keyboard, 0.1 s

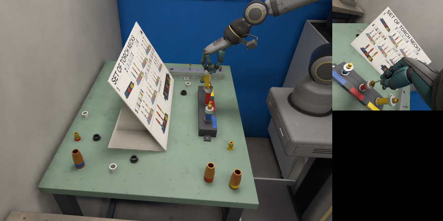R 151 439 737, 0 100 0, -100 0 9, 0, tips 12 32 105, 20 41 105, 5 47 106. Base. Camera 627, 0 64 77, 100 0 0

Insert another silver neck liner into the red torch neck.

> f1
